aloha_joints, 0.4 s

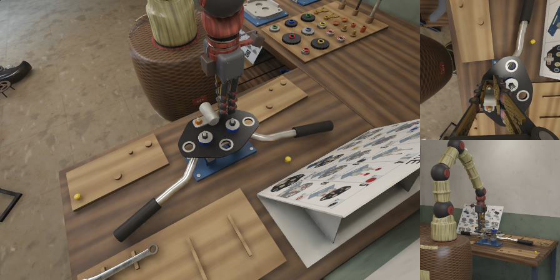R joints 1 -6 35 114 0 37 87, 438 -11 988, 0 0 -100, 100 3 0, 18. Torso joints 245. Camera 807 -197 1422, -54 20 -82, 43 90 -7
[0.026, -0.100, 0.613, 1.984, -0.006, 0.644, 1.518, 0.14, 0.245]

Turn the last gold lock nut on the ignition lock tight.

[0.037, -0.112, 0.616, 1.999, 0.000, 0.638, 0.735, 0.14, 0.245]
